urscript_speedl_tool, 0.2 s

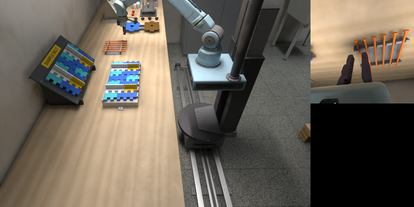R -229 642 1445, 0 100 0, 1 0 -100, 20. Base. Camera 738, -1 68 73, 100 1 0

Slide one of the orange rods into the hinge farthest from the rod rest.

speedl(in_tool([-0.007, -0.038, 0.121, 0.00, 0.00, 0.00]), a=5)
rq_move(184)
set_base([0.000, 0.000, 0.00])
